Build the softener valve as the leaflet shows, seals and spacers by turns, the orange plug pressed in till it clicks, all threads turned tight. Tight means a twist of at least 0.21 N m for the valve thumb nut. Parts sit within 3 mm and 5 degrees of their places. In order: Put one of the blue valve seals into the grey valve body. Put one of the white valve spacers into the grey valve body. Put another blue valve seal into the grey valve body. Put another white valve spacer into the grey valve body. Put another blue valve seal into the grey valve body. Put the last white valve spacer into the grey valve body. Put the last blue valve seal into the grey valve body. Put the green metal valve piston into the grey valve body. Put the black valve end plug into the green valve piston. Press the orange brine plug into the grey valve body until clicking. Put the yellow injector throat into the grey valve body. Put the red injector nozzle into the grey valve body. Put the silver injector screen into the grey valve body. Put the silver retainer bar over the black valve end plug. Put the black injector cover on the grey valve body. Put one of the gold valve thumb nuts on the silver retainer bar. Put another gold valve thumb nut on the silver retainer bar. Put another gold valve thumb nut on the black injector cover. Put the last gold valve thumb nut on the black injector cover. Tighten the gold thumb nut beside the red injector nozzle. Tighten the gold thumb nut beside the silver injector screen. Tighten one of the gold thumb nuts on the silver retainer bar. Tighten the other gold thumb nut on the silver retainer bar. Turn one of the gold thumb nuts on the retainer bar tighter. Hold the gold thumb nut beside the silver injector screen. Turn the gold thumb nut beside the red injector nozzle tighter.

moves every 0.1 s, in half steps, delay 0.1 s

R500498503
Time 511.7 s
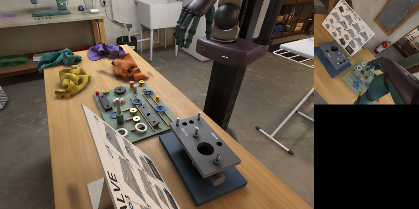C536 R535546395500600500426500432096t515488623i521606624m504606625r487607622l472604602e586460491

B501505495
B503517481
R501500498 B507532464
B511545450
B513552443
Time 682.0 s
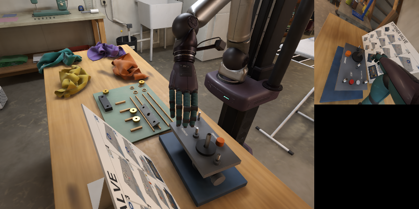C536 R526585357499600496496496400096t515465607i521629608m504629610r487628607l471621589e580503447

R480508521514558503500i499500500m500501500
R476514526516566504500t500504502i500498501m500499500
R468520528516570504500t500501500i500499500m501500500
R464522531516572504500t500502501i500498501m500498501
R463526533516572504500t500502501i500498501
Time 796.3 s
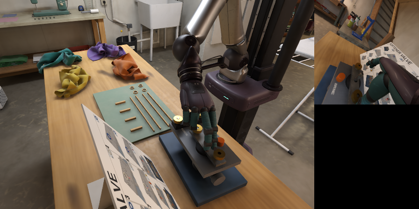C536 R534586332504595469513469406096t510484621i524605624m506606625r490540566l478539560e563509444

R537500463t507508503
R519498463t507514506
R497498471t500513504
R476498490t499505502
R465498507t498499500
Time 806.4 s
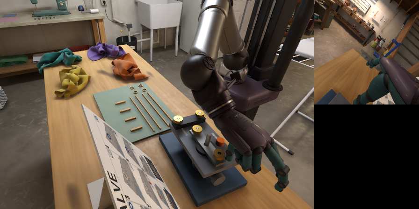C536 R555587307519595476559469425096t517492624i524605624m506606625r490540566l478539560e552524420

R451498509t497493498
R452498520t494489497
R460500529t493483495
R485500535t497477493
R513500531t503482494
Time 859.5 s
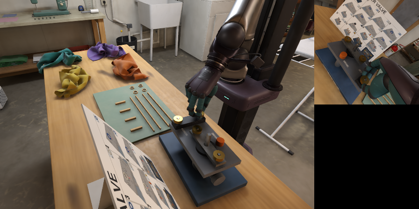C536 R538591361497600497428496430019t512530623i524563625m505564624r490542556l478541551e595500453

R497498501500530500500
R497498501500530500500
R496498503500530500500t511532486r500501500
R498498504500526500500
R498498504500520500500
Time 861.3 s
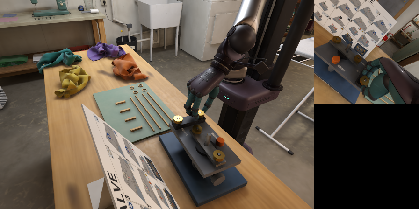C536 R538591361497600498414496449030t511524624i525569625m506570625r490542557l478541551e596500450

Rr500499503l500500504
Rr500500502l500499504
Rr500500502l501499504
Rr500500502l501499503
Rr500500502
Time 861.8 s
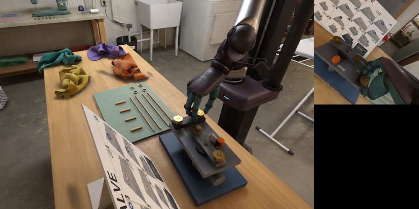C536 R538591361497600498414496449032t514523625i524570625m506570626r490541563l478539558e596500450

Rr500500502
R501498503500498500500t501500500
R498498504500482500500r500499501
R498498504498460499500r500499501
R498498504498444499500
R498498504500438500500
R498498504500438500500
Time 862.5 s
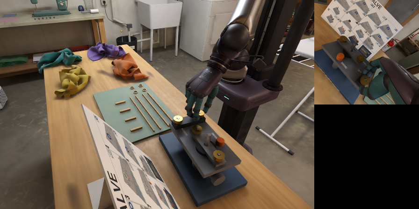C536 R538591361498600498425497433032t515523625i524570625m506570626r490540566l479539559e595500452

R498498504499438502500e478500509
R500498504497438501500
R500498504497436501500
R501496503498430499500
R500496500498430499500
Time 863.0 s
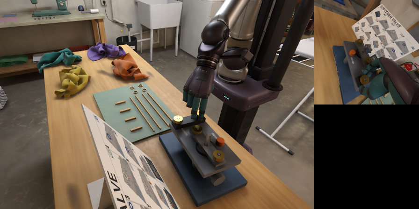C536 R537591361499600497464497407032t515523625i524570625m506570626r490540566l479539559e591500453

R500498500498434499500
R500498500497456501500
hold
R501498503500494500500
hold
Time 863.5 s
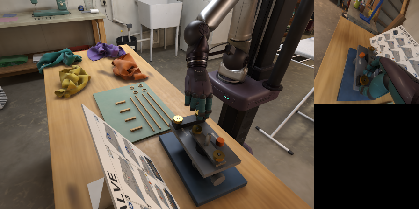C536 R537591361500600496503496400032t515523625i524570625m506570626r490540566l479539559e585501450

hold
Rt500506500i500495500m500494500
hold
Ri500495500m500494500
Rt500500499i500495500m500494500
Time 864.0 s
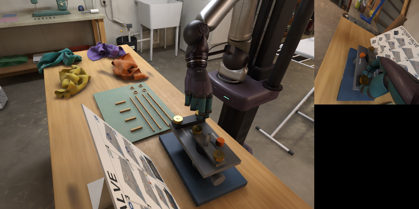C536 R537591361500600496504496400025t515527625i524566625m506566626r490540566l479539559e585501450

Rt500501500i500499500m500499500
Rt501515496i499494498m500494497r500500499l500500499
R501500503500508500500t503529491i498488496m500488494r500500497l501500497
R501498503500516500500t504537484i497483494m499483492
R502498501500522500500i497483494r500500497l501501497
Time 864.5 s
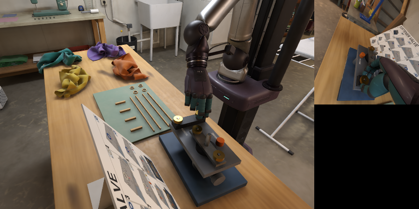C536 R537591361500600497502497400020t515529624i524564625m506563625r490540564l479539558e585501450

R502498501500524500500t506536484i497483494m499482492r500500497l501500497
R500498500499526502500l500500498
R500498500499526502500r500500497l500500498
R500498500500526500500
R502498501500524500500t509536484i497482493m502485492r500501497l500501498
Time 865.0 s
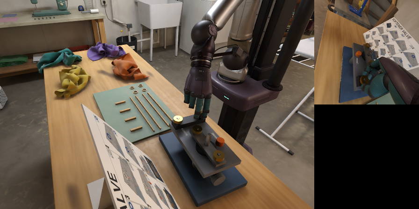C536 R538591361499600497483497401018t511530624i524563625m504561625r490540560l479539554e588501452

R500498500498524499500
R500498500498524499500
R502498501500526500500t512536484m499483492r500501499l500501499
R503498499500526500500
R502498501499526502500
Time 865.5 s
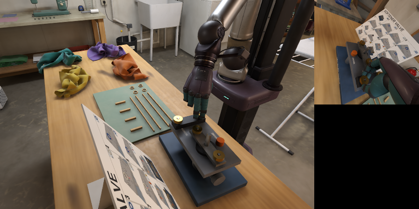C536 R537591361499600497465497406018t510530624i524562625m507562625r490541557l478541552e590500453

R502498501500526500500t514536484r499501499l500501499
R502498501500526500500t516536483
R502498501500526500500
R502498501500526500500t518536483m498482491r500501499
R500498500500526500500
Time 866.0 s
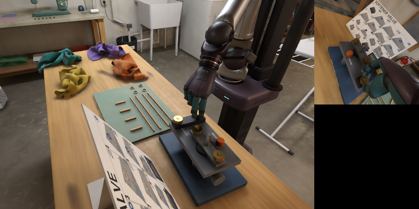C536 R538591361499600497449497414018t509530624i525562625m508563625r490542556l478542551e592500454

R500498500500526500500t518537483m498480490r500501500
R499498502499526502500
R499498502499526502500t520537483
R499498502500526500500
R500498500500526500500t521537482m495479490
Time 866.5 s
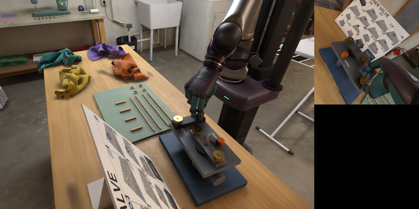C536 R537591361497600497435496424018t509530624i525561625m510564625r490543556l478542551e594500454

R503498499500526500500
R503498499500526500500
R505498498498526499500
Rt520537482i496482493m496483491
hold
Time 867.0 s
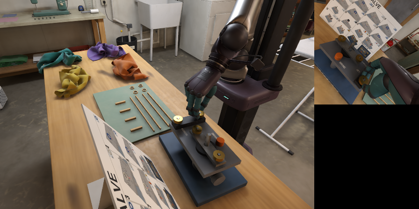C536 R537591361497600498421497439016t510530624i525562625m509561625r490543556l478542551e594500452

R504498496500504500500
Ri496481492m499485492
Ri496480492m500488494
R503498499500500500500m500493496
hold
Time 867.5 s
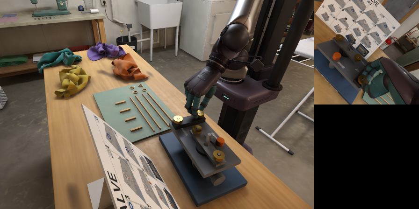C536 R536591362497600498420497441013t512531623i524563625m506555623r490543556l478542551e594500452

hold
Ri496477491m500496499
Ri496476490m500498500
Rt512523491i498484494m500499500
Rt503505499i501496499m500500499
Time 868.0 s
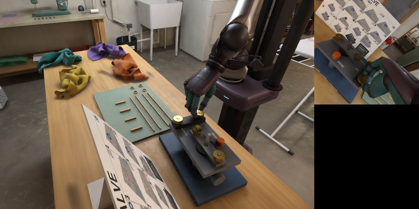C536 R536591363497600499420497440011t514533623i522565626m506552621r490543556l478542551e594500452

Rt500498500i501501500m500502500
Rt500497500i500504500m500504500
Rt501494500i500507500m500509501r500500501l500500501
Rt503492500i500508500m501516503r500497503l500498504
Rt503492501i500502500m501519505r500498506l500499503
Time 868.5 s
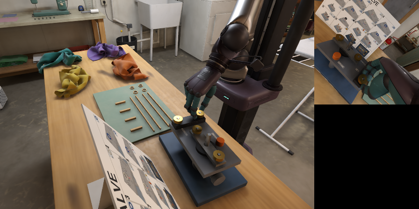C536 R536591362497600498420497440023t513527624i524570626m505558621r490543557l478542551e594500452

Rt502496501m501516504r500500504l501499504
Rt501500501i500497500m500504502r500500503
Rt500502500m500498500r500500502l501498504
Rr500500502
Rr500500502l501499503
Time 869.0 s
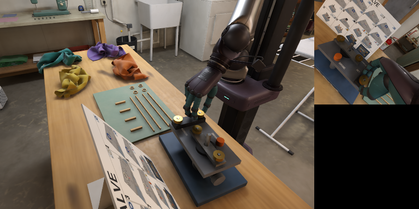C536 R537591361497600499420497440034t515522625i524570626m506572626r490541563l479539557e594500452

Rm500499500r500500502l500500502
Rr500500502
R501490503t500492500i500509500m500508500
R505466498498500499500t500491500r500499501
R510434498m500507500
R518406505t500497500
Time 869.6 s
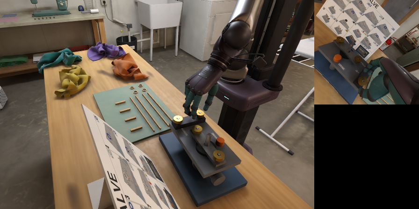C536 R537589361497600498420497440045t515517624i524577626m506577625r490541566l478539560e594500453

R529392514
R545394525
R556406531
R560426533
R548446529
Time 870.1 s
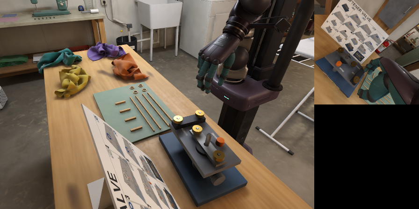C536 R546566365497600498420496440050t515514624i524579626m506579625r490540566l478539560e598500465

R530468520
hold
hold
hold
hold
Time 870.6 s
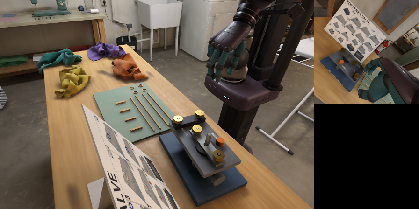C536 R551561368498600498420497440050t515514624i524579626m506579625r490540566l478539560e600500472

hold
R499500502
hold
R499500502
R499500502
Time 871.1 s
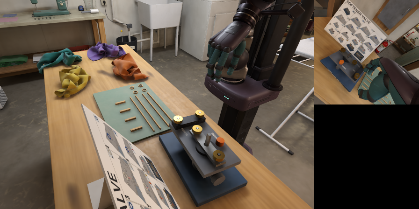C536 R551561368498600498420497440050t515514624i524579626m506579625r490540566l478539560e600500472

hold
hold
hold
hold
hold
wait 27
done
